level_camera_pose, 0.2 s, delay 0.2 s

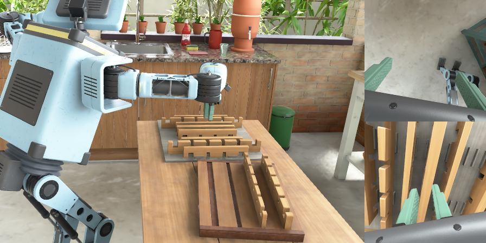R 145 604 1597, -1 100 0, 51 0 -86, 24. L -539 465 1981, 0 100 0, 77 0 -63, 110. Base. Camera 706, 2 37 93, 100 -5 0
R536651649499600500551500414024 L365616745500600500577500437110 B500500500

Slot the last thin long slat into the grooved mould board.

R533651664500600500523500403024
